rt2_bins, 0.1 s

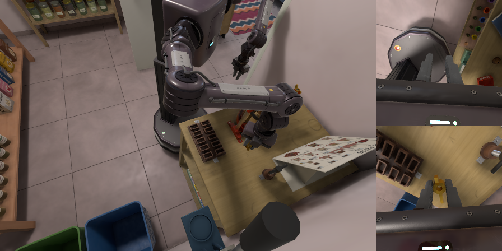R 477 -334 964, 1 0 -100, 100 -2 1, 21. L 279 212 773, 0 0 -100, 86 -50 0, 22. Base. Camera 343 -718 1618, -17 45 -87, 88 47 6

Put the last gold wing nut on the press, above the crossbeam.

0 122 143 141 128 128 128 255 128 128 128 128 128 128 204 128 128 128
